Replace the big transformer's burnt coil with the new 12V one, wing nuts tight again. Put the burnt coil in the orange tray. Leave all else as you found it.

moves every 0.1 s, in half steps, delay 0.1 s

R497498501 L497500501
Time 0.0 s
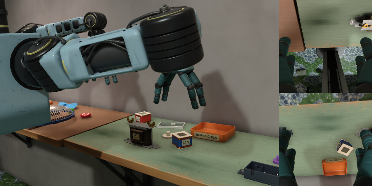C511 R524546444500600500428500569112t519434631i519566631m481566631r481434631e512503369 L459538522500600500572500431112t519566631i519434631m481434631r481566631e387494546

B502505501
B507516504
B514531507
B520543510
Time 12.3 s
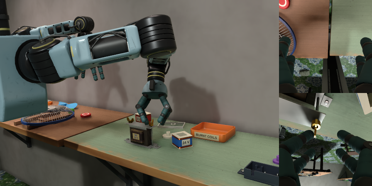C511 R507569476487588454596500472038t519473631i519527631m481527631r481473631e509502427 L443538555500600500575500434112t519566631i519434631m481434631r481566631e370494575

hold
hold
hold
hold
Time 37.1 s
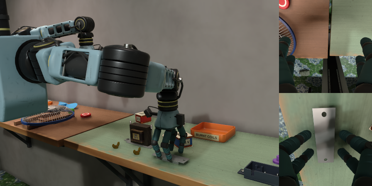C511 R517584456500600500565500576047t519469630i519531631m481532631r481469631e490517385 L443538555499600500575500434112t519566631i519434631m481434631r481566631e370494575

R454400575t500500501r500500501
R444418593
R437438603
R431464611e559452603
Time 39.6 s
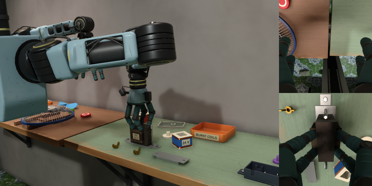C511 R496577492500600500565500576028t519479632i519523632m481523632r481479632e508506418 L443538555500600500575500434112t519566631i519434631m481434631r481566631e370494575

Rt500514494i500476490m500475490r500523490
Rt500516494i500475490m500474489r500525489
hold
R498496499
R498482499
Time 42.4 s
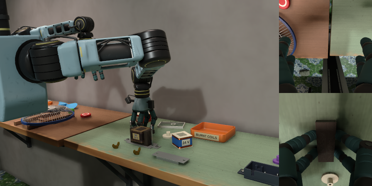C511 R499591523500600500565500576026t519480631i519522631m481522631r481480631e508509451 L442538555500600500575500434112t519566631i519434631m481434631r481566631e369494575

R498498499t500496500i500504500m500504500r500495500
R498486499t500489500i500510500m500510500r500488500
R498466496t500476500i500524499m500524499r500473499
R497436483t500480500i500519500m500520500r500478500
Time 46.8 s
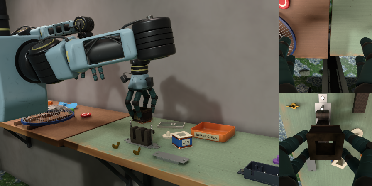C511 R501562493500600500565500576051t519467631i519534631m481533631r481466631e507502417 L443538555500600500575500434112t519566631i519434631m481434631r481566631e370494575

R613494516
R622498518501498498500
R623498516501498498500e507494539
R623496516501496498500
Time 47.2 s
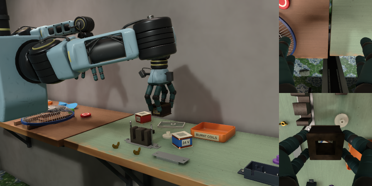C511 R521561496499600500565501576051t519467631i519534631m481533631r481466631e508502421 L443538555500600500575500434112t519566631i519434631m481434631r481566631e370494575

R623498516
R622510518
R619526518
R613544516500498497500
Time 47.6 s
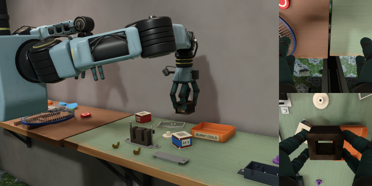C511 R542562499499600500563501577051t519467631i519534631m481533631r481466631e509503432 L443538555500600500575500434112t519566631i519434631m481434631r481566631e369493575

R603556514
R584554510501498496500
R560548508
R534534504
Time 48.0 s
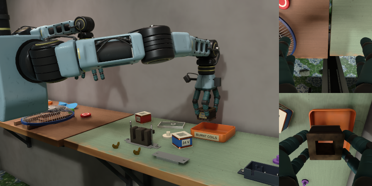C511 R560572502498600500563501578051t519467631i519534631m481533631r481466631e509509446 L443538555500600500575500434112t519566631i519434631m481434631r481566631e369493575

R513522502
hold
R496502499
hold
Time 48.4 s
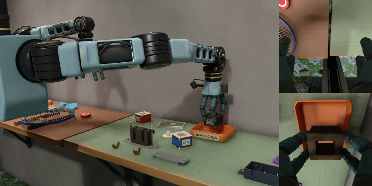C511 R563576502500600500563500578051t519467631i519534631m481533631r481466631e508511449 L443538555500600500575500434112t519566631i519434631m481434631r481566631e369493575

hold
hold
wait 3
R493494500
hold
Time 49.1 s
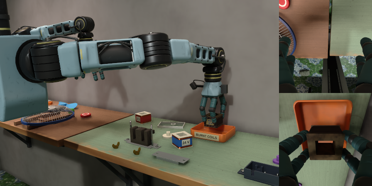C511 R563576502500600500563500578051t519467631i519534631m481533631r481466631e508511449 L443538555500600500575500434112t519566631i519434631m481434631r481566631e369493575

hold
hold
R492508497
R491524496
R491538496
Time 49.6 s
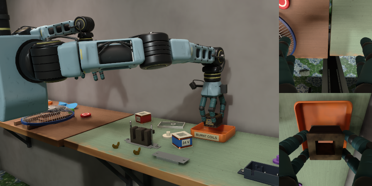C511 R562577502500600500562500578051t519467631i519534631m481533631r481466631e508512448 L443538555500600500575500434112t519566631i519434631m481434631r481566631e369493575

R492542497
R494534498
R496522499
R496510499
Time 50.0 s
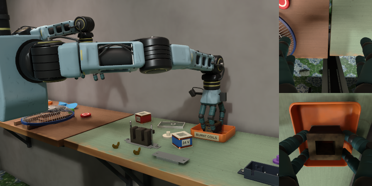C511 R562585502500600500563500578051t519467631i519534631m481533631r481466631e508515448 L443538555500600500575500434112t519566631i519434631m481434631r481566631e369493575

hold
hold
hold
R498500499t500512498i500480496m500480496r500519496
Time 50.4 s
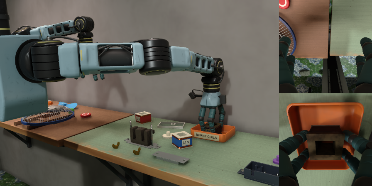C511 R562585502500600500563500578051t519467630i519534631m481533631r481466631e508515448 L443538555500600500575500434112t519566631i519434631m481434631r481566631e369493575

Rt500504499i500493499m500493499r500507499e497496510
Rt500499500i500501500m500501500r500499500
R496498499t500497500i500503500m500503500r500497500
R496484499t500495500i500505500m500505500r500495500
R496468499t500484500i500516500m500516500r500484500
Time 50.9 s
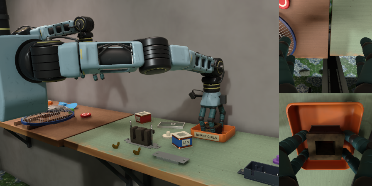C511 R562585502500600500563500578056t519464630i519536631m481536631r481464631e508514449 L443538555500600500575500434112t519566631i519434631m481434631r481566631e369493575

R489444505i500514500r500486500
R478430514500502500500t500490500i500510500m500511500r500490500
R457440533500504500500m500504500
R436462555500508500500
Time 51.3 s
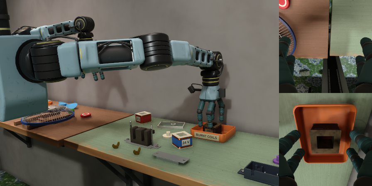C511 R560577503500600500563500578083t519450631i519549631m481549631r481451631e509509447 L443538555500600500575500434112t519566631i519434631m481434631r481566631e369493575

R418484574500510500500e493484527
R408494585500510500500e490486539
R402498587500510500500
R399498588500512500500
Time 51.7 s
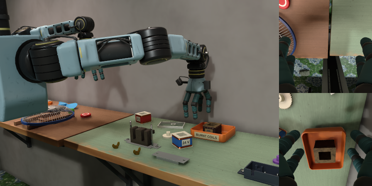C511 R547574516501600500567500574083t519450631i519549631m481550631r481451631e507507451 L443538555499600500575500434112t519566631i519434631m481434631r481566631e369494575

R399498588500512500500
R400498589502512501500
R400498589502510501500e470498570
R402500587502510501500e465500573
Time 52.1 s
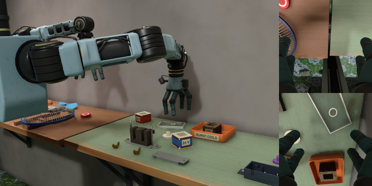C511 R530574532501600500572500569083t519450631i519549631m481550631r481451631e504506461 L443538555500600500575500434112t519566631i519434631m481434631r481566631e370494575

R402498587500512500500e457504578
R402500587500512500500e449510582
R402500587502512501500e442508582
R406504585502510501500
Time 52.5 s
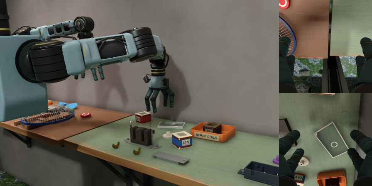C511 R513574547501600499577500564083t519450631i519549631m481550631r481451631e496507475 L443538555500600500575500434112t519566631i519434631m481434631r481566631e369494575

R419514573502508501500
R435524554500506500500
R460526533
R478522517503504500500
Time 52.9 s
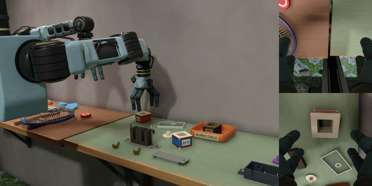C511 R499576560500600499580501560083t519450631i519549631m481550631r481451631e486511486 L442538555500600500575500434112t519566631i519434631m481434631r481566631e369494575

R492512504503502500500
hold
hold
hold
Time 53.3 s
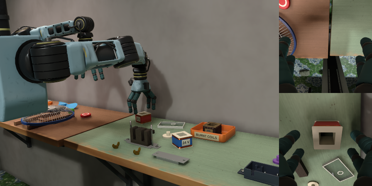C511 R498579561500600500581500559083t519450631i519549631m481550631r481451631e485512486 L442538555500600500575500434112t519566631i519434631m481434631r481566631e369494575

hold
hold
R501500496
R502500494
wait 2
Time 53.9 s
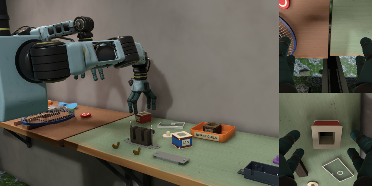C511 R498579561500600500581500559083t519450631i519549631m481550631r481451631e485512486 L442538555500600500575500434112t519566631i519434631m481434631r481566631e369494575

hold
R500514500500502500500t499506501i500495500m500496500r500505500
R499530502500504500500
R499540502500504500500t500506500i500495500
R497538500500504500500t500504500i500495500m500496500r500505500
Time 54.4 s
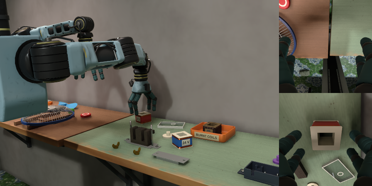C511 R498582561500600500582500558075t518455631i519546631m481547631r481454631e484514487 L442538555500600500575500434112t519566631i519434631m481434631r481566631e369494575

R500524497t500504500i500495500m500496500r500505500
R500512497t500505500i500495500m500496500r500505500
Rt500505500i500495500m500496500r500505500
Rt500505500i500495500m500496500r500505500
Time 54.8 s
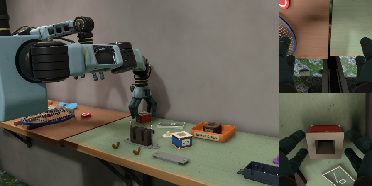C511 R499586562500600500582500557065t519460631i519541631m481543631r481459631e483517488 L442538555500600500575500434112t519566631i519434631m481434631r481566631e369494575

Rt500505500i500495500m500496500r500505500
R498498496t500505500i500495500m500496500r500505500
Rt500505500i500495500m500495500r500505500
Rt500501500i500495500m500495500r500505500
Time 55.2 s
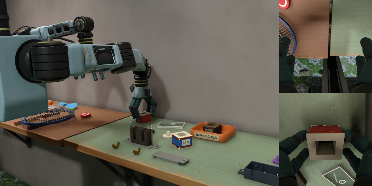C511 R499586562500600500582500557055t519465631i519536631m481539631r481464631e483516488 L442538555500600500575500434112t519566631i519434631m481434631r481566631e369494575

Ri500500501m500495500r500505500
Rt500499500i500501500m500495500r500500499
Rt500507499i500491499m500492499r500509499
Rt500514497i500480496m500482497r500518496
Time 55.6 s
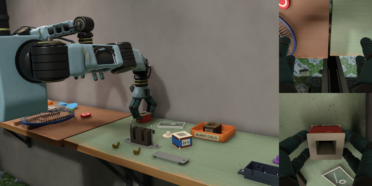C511 R499586562500600500582500557053t519466631i519535631m481535631r481466631e483516488 L442538555500600500575500434112t519566631i519434631m481434631r481566631e369494575

Rt500519495i500472493m500475494r500527493
R498496496m500475494
R498484496t500516496
R498466496m500474493
R498436496
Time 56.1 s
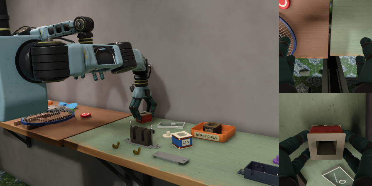C511 R499586562500600500582500557051t519468630i519535631m481535631r481468631e483515488 L443538555500600500575500434112t519566631i519434631m481434631r481566631e369494575

R497410493
R498392479500498500500e523438477
R496392460500496500500e538430461
R498414430500494500500
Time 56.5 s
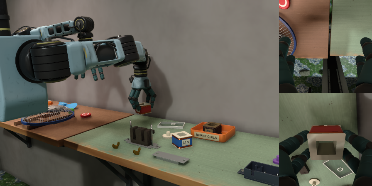C511 R498571561500600500582500557051t519468630i519535631m481535631r481468631e488506483 L442538555500600500575500434112t519566631i519434631m481434631r481566631e369494575

R495442403500490500500
R495470382500488500500
R494486371499486502500
R493494368499486502500e554482382
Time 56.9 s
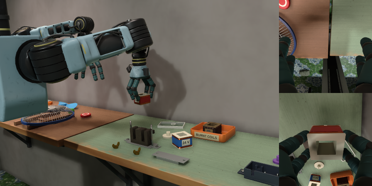C511 R498562545501600501578499562051t519468630i519535631m481535631r481468631e500498465 L443538555500600500575500434112t519566631i519434631m481434631r481566631e369494575

R493498368499486502500e543488384
R492498369499488502500e533494384
R492498369498488503500e524502382
R492498369496488502500e517508379
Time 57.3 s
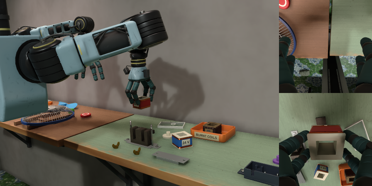C511 R497561522501600501573498568051t519468630i519535631m481535631r481468631e507496443 L443538555500600500575500434112t519566631i519434631m481434631r481566631e369494575

R492500369497486500500e507512383
R492500379497488500500
R492502394497488500500
R495516421
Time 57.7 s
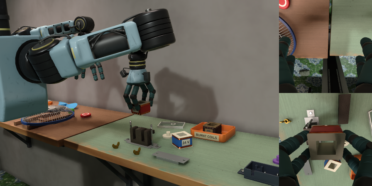C511 R496561501501600501568499573051t519468630i519535631m481535631r481468631e508499423 L443538555500600500575500434112t519566631i519434631m481434631r481566631e369494575

R497532449499494502500
R497542473
R497542490
R497532498
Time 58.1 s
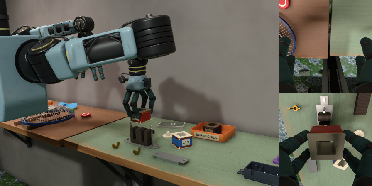C511 R496567492500600501565499576051t519468630i519535631m481535631r481468631e507503416 L443538555500600500575500434112t519566631i519434631m481434631r481566631e370494575

R497522498
R497510498
hold
hold
